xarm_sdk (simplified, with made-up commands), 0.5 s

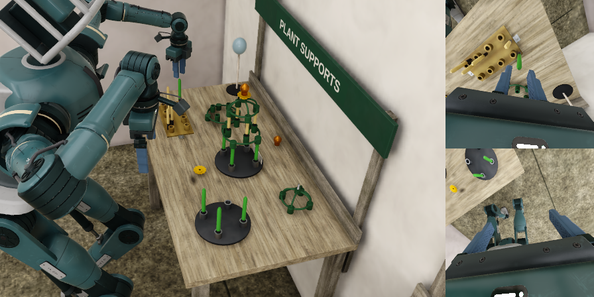R 300 -198 1061, 0 0 -100, 0 -100 0, 110. L 297 613 793, -1 0 -100, 50 86 0, 31. Base. Camera 454 -1026 1740, 1 78 -63, 100 1 4
right.set_servo_cartesian([299.9, -198.5, 1060.6, -179.9, -0.3, 0.0])
right.set_gripper_position(850)
left.set_servo_cartesian([297.2, 613.0, 793.5, -179.9, -0.5, 149.9])
left.set_gripper_position(236)
base.move(0.0, 0.0, 0.0)

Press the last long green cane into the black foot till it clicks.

left.set_servo_cartesian([297.2, 612.2, 745.7, -180.2, -0.2, 149.9])
left.set_gripper_position(151)
base.move(-0.1, 0.1, 0.0)
